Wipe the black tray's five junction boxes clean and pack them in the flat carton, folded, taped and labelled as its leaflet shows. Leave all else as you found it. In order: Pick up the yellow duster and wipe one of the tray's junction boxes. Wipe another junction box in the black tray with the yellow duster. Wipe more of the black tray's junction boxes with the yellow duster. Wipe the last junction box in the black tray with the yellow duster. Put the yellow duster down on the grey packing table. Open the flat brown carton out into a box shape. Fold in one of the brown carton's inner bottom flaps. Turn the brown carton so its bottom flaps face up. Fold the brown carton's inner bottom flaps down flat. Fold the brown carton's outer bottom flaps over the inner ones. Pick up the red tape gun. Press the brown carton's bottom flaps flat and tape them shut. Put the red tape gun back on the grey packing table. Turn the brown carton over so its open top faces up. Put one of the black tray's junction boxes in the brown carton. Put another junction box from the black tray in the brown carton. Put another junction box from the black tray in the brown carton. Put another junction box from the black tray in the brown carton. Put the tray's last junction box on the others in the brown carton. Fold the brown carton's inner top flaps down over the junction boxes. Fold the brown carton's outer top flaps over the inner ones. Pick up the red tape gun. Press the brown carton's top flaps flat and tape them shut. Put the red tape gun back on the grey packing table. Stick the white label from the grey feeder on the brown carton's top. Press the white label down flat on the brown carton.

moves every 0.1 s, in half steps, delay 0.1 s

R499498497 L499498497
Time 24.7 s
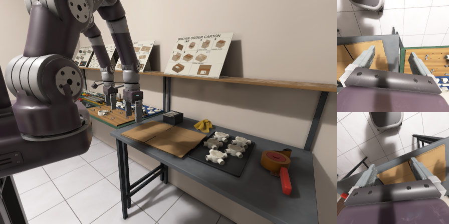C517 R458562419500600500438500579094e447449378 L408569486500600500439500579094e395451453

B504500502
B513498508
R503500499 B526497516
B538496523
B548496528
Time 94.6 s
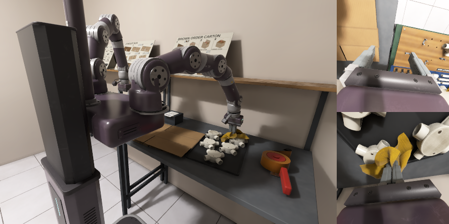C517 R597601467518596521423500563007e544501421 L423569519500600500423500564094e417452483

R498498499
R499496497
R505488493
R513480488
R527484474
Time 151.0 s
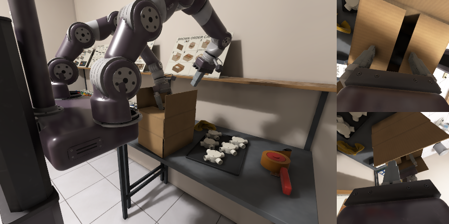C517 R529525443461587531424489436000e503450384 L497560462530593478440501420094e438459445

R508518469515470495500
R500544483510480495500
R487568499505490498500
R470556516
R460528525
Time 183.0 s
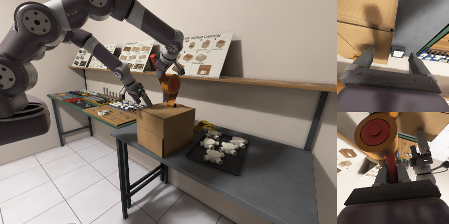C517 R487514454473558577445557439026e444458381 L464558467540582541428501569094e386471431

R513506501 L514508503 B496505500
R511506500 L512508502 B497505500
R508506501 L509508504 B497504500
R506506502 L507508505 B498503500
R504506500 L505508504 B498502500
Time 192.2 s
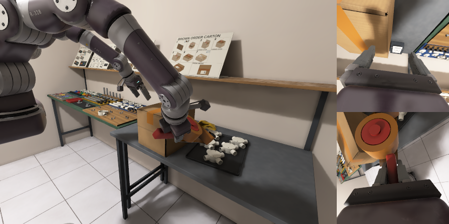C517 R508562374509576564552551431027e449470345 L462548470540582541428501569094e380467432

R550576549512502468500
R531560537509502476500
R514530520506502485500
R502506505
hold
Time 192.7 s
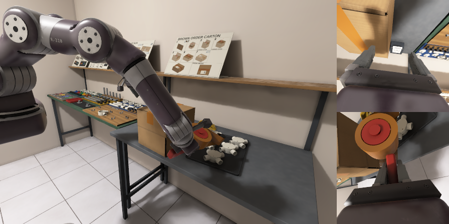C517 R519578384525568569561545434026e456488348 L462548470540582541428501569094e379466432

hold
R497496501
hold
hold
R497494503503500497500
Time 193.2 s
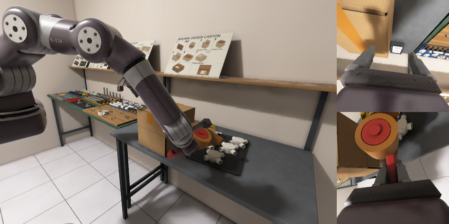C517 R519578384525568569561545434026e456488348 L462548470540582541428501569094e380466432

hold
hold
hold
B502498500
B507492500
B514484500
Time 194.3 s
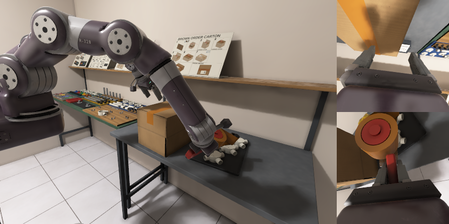C517 R538578385525567570561545435026e476489349 L481548470540582541428501569094e399467432

R497494501 B542450500
B543449501
B542450501
B540452500
B537456500
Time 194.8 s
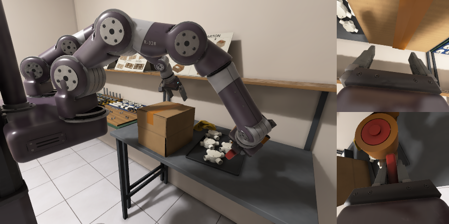C517 R573578386525567570561545435026e511489349 L516549471540582541428501569094e433466433

B532462501
B526469501
B519477500
B512486500
B505494500
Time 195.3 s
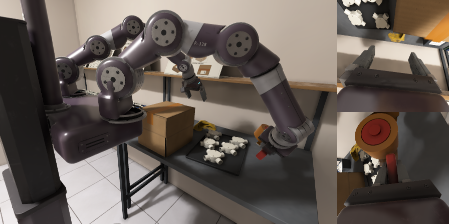C517 R598578386525567570561545435026e535488350 L541549471540582541428501569094e458466433

hold
hold
hold
hold
hold
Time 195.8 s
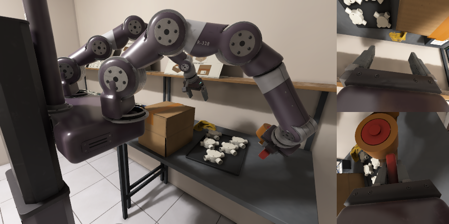C517 R599577386525567570561545435026e537488350 L542548471540582541428501569094e460466433

hold
hold
hold
hold
R517512496498492484500
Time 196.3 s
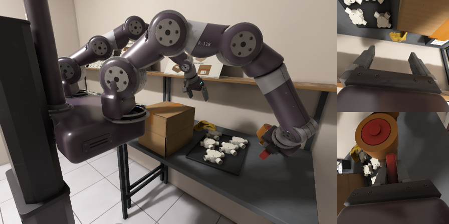C517 R599578386525567570561545435026e537488350 L542548471540582541428501569094e460466433

R535530492493482469500
R550546487487474456500
R555552485483472449500
R547548488484476453500
R534536490486482463500
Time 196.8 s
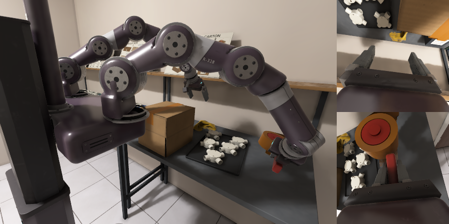C517 R610588384530566568582519445026e541502349 L543548471540582541428501569094e460466433

R516518493492490476500
R503502497
hold
hold
hold
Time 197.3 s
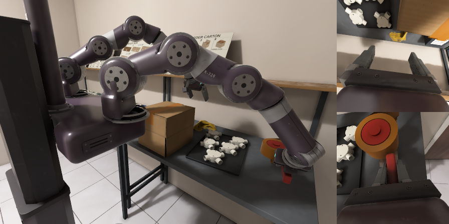C517 R615593383537566566588500452026e541510349 L542548471540582541428501569094e460466433

hold
R496492499
hold
hold
hold
R499506502500498500500
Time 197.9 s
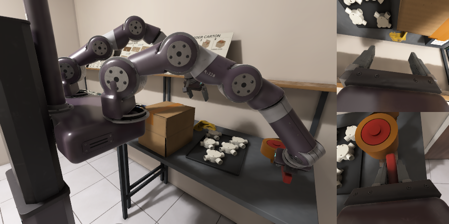C517 R615593383536566566588500452026e541510349 L542548471540582541428501569094e460466433

R505520504499500502500
R508530507497500503500
R508536507495500502500
R504532506496500500500
R501524503
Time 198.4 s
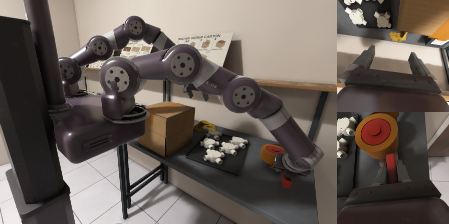C517 R617602384534570563588500453026e542517351 L543548471540582541428501569094e460466433

R500518500
R498518499
R496514499
R496510500
hold
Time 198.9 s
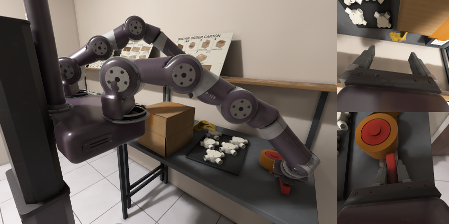C517 R617608384534570562588500452026e542525352 L542548471540582541428501569094e460466433

R496496500502500501500
hold
hold
R496500500
R496502500
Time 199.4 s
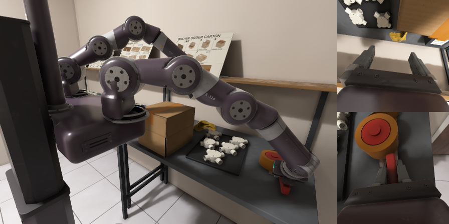C517 R617608384534571562588500452026e542526352 L542548471540582541428501569094e460466433

hold
hold
R498496499503500499500
hold
hold
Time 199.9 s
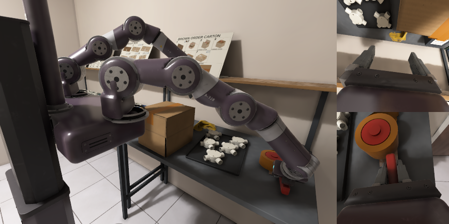C517 R618608384534570563588499453026e542526351 L542549471540582541428501569094e460467433

hold
hold
R496494499503500499500
hold
hold
hold
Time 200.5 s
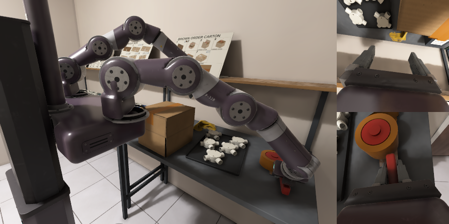C517 R618608384534570563588499453026e542526351 L542548471540582541428501569094e460466433

hold
hold
hold
hold
R496496500500500500536
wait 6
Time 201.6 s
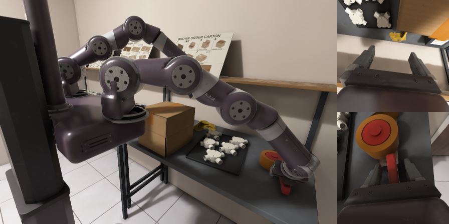C517 R618608384534570563588499453062e542526351 L542548471540582541428501569094e460467433

hold
R491484495499502502532 L482500530509502504500
R487468489500504506500 L466504562520504510500
R483454489503506510500 L446504591528508515500
R480450490507510516500 L435504608535510520500
R477448493510516523500 L430502615538514523500
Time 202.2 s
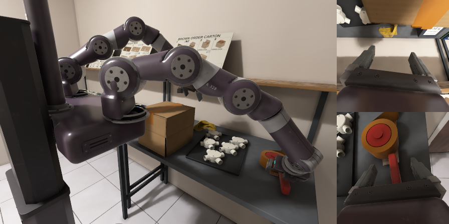C517 R615602382533571562586505449094e542518351 L535549486535578552431484571094e459466437

R475450499512522530500 L429502612539516526500
R474458505512522535500 L428500603537520525500
R472464511514522537500 L429500595536522524500
R468470518513520539500 L431502585533524526500
R463472524511518538500 L435504576529526526500
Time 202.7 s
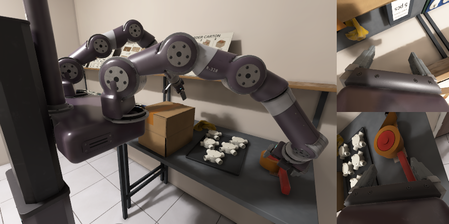C517 R609591383524573564568534435094e543505350 L517550514530565570453446570094e454466448

R454478531508514541500 L439508564525530525500
R444480539507508543500 L444512551523532524500
R434484543505504543500 L451512539520532521500
R426486547502500544500 L461510530515532517500
R424486546501498543500 L474508522512532513500
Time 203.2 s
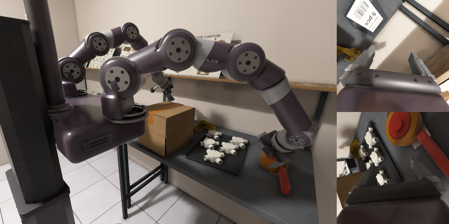C517 R595587393502574567543560432094e543498354 L503553529538556573487425565094e446467458

R423488545499496542500 L486508514509534510500
R421490545497496542500 L493506506506534507500
R420490542494496543500 L496506500505534504500
R418488539492498544500 L494510493503536503500
R419486538490500543500 L492514486499536504500
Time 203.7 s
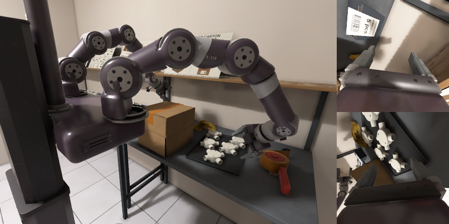C517 R575585404472571564518570431094e543495362 L501556531555555562512420559094e440468465

R423486539486502542500 L488518482496534505500
R423488539485506544500 L483522478494534504500
R429490539484510541500 L481526476490532498500
R434490539482514540500 L481528471483530494500
R437492540481516538500 L480532462475528488500
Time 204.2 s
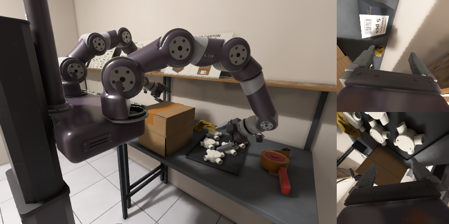C517 R555582415450564558487561422094e541493371 L497562526570559540531424557094e434470471

R440494539479518537500 L477536453466528483500
R443494538479520537500 L470538439455528483500
R445494537478522534500 L457540423447528488500
R447494533478520534500 L440540411440530494500
R445494530476518534500 L426540403435530501500
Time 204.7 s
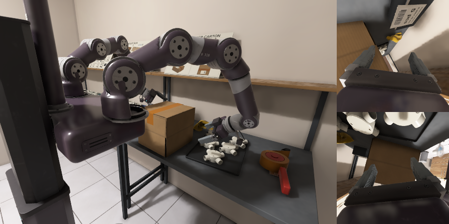C517 R540581425440557556455534418094e539492379 L489572510582557498540445574094e427477481

R449496527478518530500 L415536403434530509500
R455496523481516527500 L407530407439528515500
R461496517482514523500 L414520422448524519500
R467496513484510520500 L433512440459518517500
R482496508491506512500 L462506466477510508500
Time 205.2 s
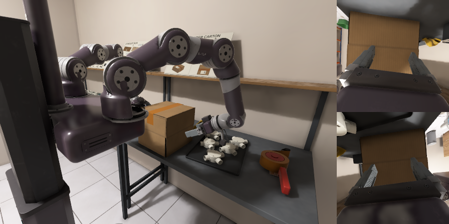C517 R528581432434551555438504422094e536491385 L467580488570552451561493579094e417487489

hold
hold
L501498498500502500500
hold
hold
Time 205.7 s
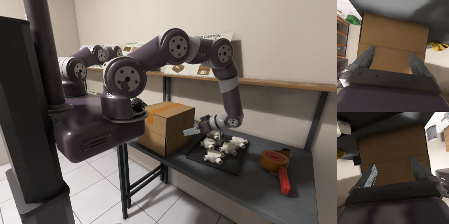C517 R527581433433550555436500423094e536491387 L464581485567550445564500577094e416489490

hold
hold
R499500497
L501498498
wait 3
R489498506 L508498490
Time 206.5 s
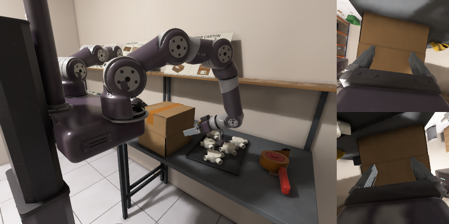C517 R527581432433550555436500423094e536492387 L464581485567550445564500577094e416489490

R477498515 L518498481
R466498521 L526498471
R462498526 L529498468500498500500
R468498522 L523498473
R477498515500498500500 L516498480
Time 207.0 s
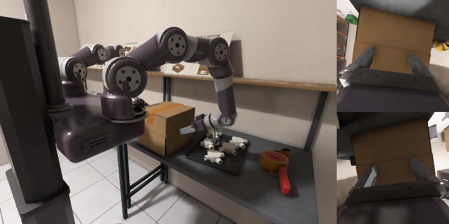C517 R521581437433550555436500423094e533490391 L469581480567550445563500577094e420488488

R484498509 L511498487
R489498506 L508498490
L504498495
hold
hold
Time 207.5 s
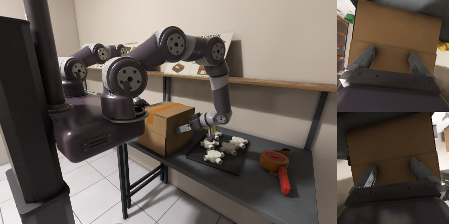C517 R518581440433550555437500423094e531489393 L472581477567550445564500577094e423487487

R493492502 L504492495
R493484502 L504484495
R491476501 L504476495
R493472502502500501500 L504472495
R495474502508500497500 L506472496504498495500
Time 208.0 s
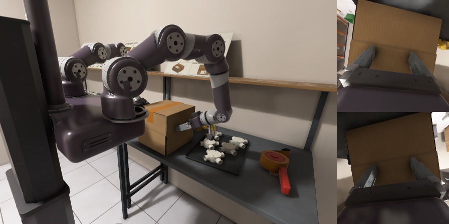C517 R518578440433551555437500423094e531487393 L472578477567550445564500577094e423485486

R496476505514500491500 L508476497511498489500
R497474507520500486500 L509474499517498483500
R499470508525498484500 L510470502521500478500
R500466511531498482500 L512466502523500473500
R502466511536498479500 L514464503527500468500
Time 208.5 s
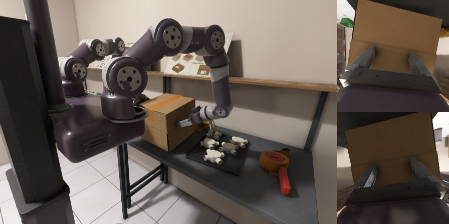C517 R519571441438549561438517424094e529481390 L473571478572549451563483576094e421478484

R502468511543496478500 L514466503529502464500
R503470514547494477500 L516470504531504458500
R503476514551490479500 L516476504531508454500
R501484513554488478500 L518484505531512452500
R501494513556484477500 L516492502533516448500
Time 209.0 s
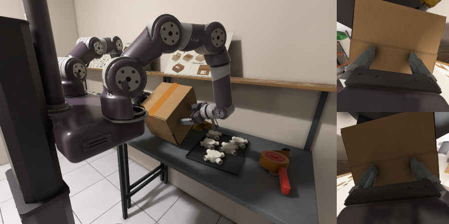C517 R521563444443533575448557436094e530481387 L476563480585533459552443563094e418478484

R501500513559478475500 L516500502535520447500
R499510513559474474500 L515510499536524445500
R498520512560470472500 L516520498538530446500
R496530509559464469500 L514528497541534449500
R495534507558462467500 L510532495545536451500
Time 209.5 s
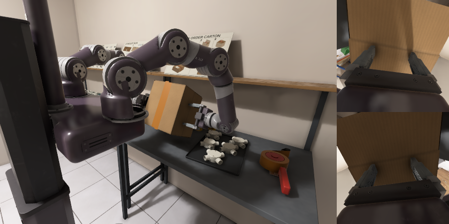C517 R523564447432506573476592470094e534501389 L480565482585506448525408530094e420497489

R497522503553462463500 L506522496548538454500
R498504499551462457500 L503506497550538459500
R497490497548462454500 L500492494555538463500
R496484494545462451500 L499484491558538467500
R494490493541464449500 L497490490560536472500
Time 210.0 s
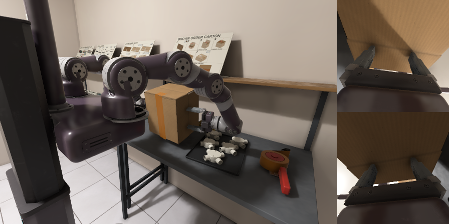C517 R524569447411505546514598516094e534518395 L481569483563504423486402484094e426512489

R494498493540468447500 L497498490561532474500
R492506493538472446500 L496508488563526475500
R491512490536476445500 L495514485562522477500
R490518488533482446500 L493520484559516480500
R487524489532486450500 L493526484555512480500
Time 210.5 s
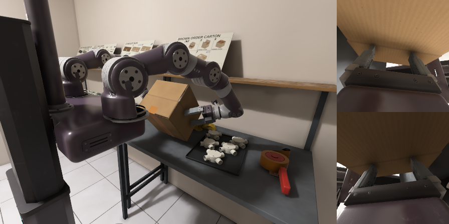C517 R525569444411536528546569556094e531506398 L479569481546536419454431444094e429499486

R487530489532490455500 L495532485553508480500
R487534489531494458500 L497536486549506478500
R487536489530496462500 L497536486545502479500
R488534491527496468500 L495536485539500481500
R488532493525498475500 L495534485532500482500
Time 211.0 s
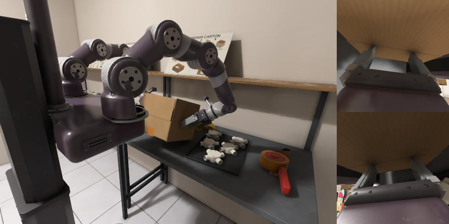C517 R523578441429560537561526575094e525492394 L477578479551559437439474426094e428486481

R488530493521500480500 L498530489525498484500
R490524494517500485500 L500522489518498488500
R491518496512500490500 L501518492512498492500
R492520499 L502520494506498496500
R491524501 L502524494
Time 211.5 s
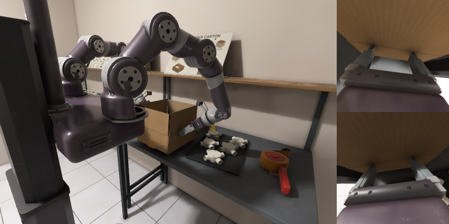C517 R522585439440565548563501578094e523492391 L476585477559564451436499423094e427486479

R493522502 L504522495
R493518502 L504518495
R491514501 L502512494
R492512499 L501508496
R502510494 L494508504
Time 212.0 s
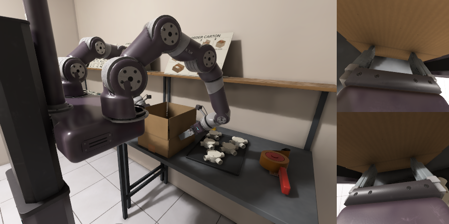C517 R522590439441564548563500578094e524496391 L476590477559565452437500423094e427490480

R511508489 L486506509
R512500490 L486500509
hold
hold
hold
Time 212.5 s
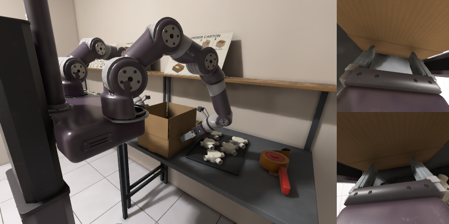C517 R524591438440564548563500578094e525497390 L474592478559564452437499422094e426491481

R519474495500504500482 L500496500
R544452498502512501500 L497494501
R570452529501536503500 L496494500501500498500
R590464562502560507500 L496494500
R598470579504570512500 L497494503
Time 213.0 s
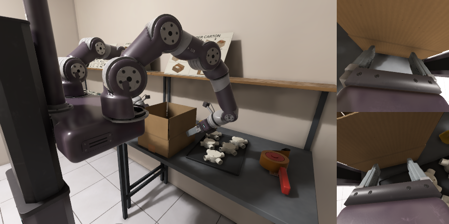C517 R533584440446564556572501569076e527493387 L474591478560564452437500422094e425491481

R601474577505574515500 L497494503
R603474567508574518500 L496494500
R603474557509572521500 L496494500
R602472546512572524500 L496494500
R602470537513570527500 L496494500
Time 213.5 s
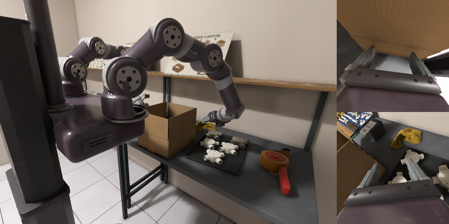C517 R560577459483555582598514512076e528495389 L473590479560564452437500422094e425490481

R599470527516568530500 L496494500
R597472520518568531500 L497494501
R594474511520566531500 L497494503
R589476502521564534500 L495494502
R584478494525564535500 L496494500
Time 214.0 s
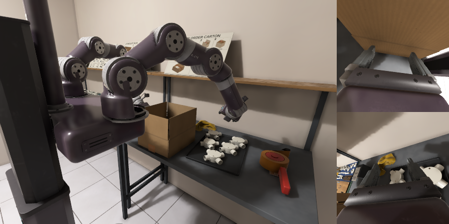C517 R587570466522543588580543459076e530498390 L472589480560564452437500422094e424489481

R579480490527562536500 L496494500
R572484485528558539500 L496494500
R565488480530558539500 L496494500
R561492476532556540500
R554496476534554539500 L496494500
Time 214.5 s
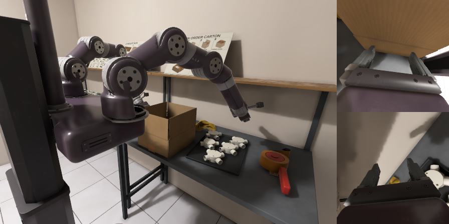C517 R608566463553536577530577443076e530501392 L472587480560564452437500422094e423488482

R549498472536554540500 L496494500
R545502468538554540500 L496494500
R540508464538556540500 L496494500
R533516464536554540500 L496494500
R518526470535548543500 L496494500
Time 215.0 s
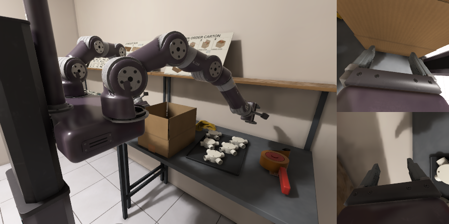C517 R621566455573537558475593472076e530504394 L471586481560564452437500422094e423487482

R498544478530542550500 L496494500
R471568476516534558500 L496494500
R445586470499526564500 L496494500
R429590462489522567500 L496494500
R424580458488522564500 L495494502
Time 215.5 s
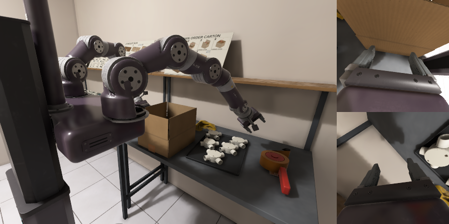C517 R618581448566563540429570506076e531505395 L470585481560564452437500422094e422486482

R443550476503534553500
R466520506522546543500 L496496500
R474502535537548538500 L496494500
R472496549544544536500 L496494500
R475490548541538533500 L496494500
